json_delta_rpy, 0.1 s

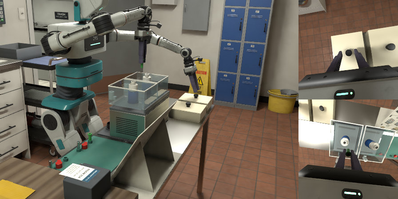R 413 50 368, -2 -1 -100, -1 -100 1, 19. L 635 481 118, 34 -1 -94, -2 -100 0, 50. Base. Camera 1041 -1440 687, -34 88 -32, 93 37 3

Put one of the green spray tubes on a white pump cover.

{"right": {"position": {"x": 3.5, "y": 3.8, "z": -8.2}, "grip": 0.00}}
